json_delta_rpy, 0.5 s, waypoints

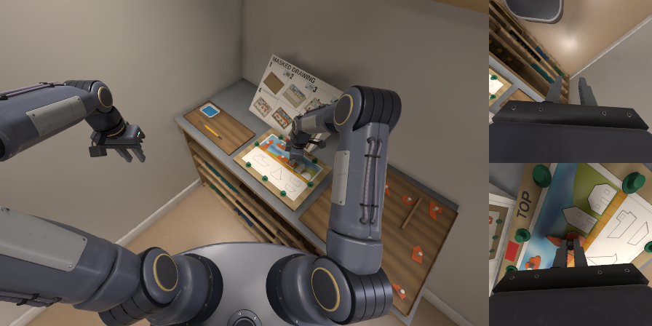R 547 -212 40, 0 0 -100, -98 19 0, 11. L 397 337 272, 0 0 -100, -1 100 0, 30. Base. Head 0 56. Camera 45 1 768, 56 0 -83, 0 -100 0

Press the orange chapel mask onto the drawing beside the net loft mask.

{"right": {"position": {"x": -0.4, "y": -0.5, "z": -6.3}, "rotation": {"roll": 0.0, "pitch": -0.1, "yaw": 0.5}, "grip": 0.23}, "left": {"position": {"x": -0.3, "y": -0.5, "z": 0.2}}, "base": {"forward": -0.2, "left": -0.4, "turn_left": 0.1}, "head": {"pan": 0.1, "tilt": 0.0}}
